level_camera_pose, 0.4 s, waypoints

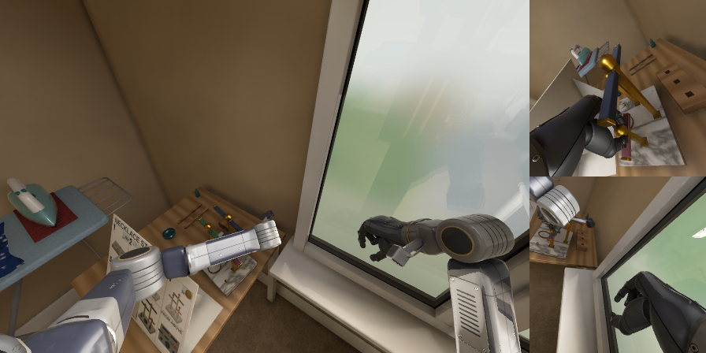R 268 481 284, 0 100 0, -35 0 94, 11, tips 15 29 124, 15 65 125, 6 43 74, -10 40 66, -22 39 60. L -117 664 382, -11 99 1, 91 10 -40, 19, tips 16 -29 124, 24 -63 125, 7 -63 125, -9 -41 61, -21 -40 56. Base. Head 4 39. Camera 1544, 0 64 77, 100 0 0
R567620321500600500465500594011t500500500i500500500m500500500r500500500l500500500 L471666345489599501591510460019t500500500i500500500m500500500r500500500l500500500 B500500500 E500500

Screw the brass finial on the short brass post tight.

Ri500499500m500500499l501500499 L471666346493599508538510408004t500485496i499507498m500508497r500499496l500499497
